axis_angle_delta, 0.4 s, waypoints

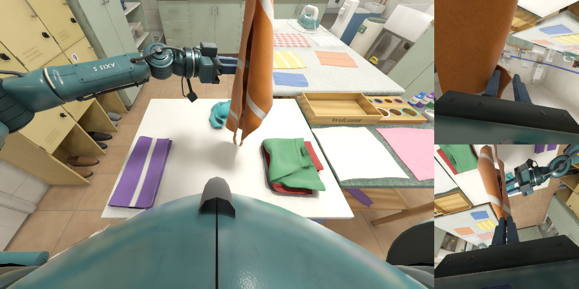R 469 -68 1349, 46 4 -88, 0 100 4, 4. L 540 -65 1130, 26 -95 -17, 96 26 0, 28. Base. Head 0 52. Camera 105 0 1335, 62 0 -78, 0 -100 0

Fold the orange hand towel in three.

right position: 0.0 0.0 0.0; rotation: 0.68 -0.72 -0.13 0.1; gripper: 0.0
left position: 0.8 -1.0 -0.4; rotation: 0.01 0.04 -1.00 4.0
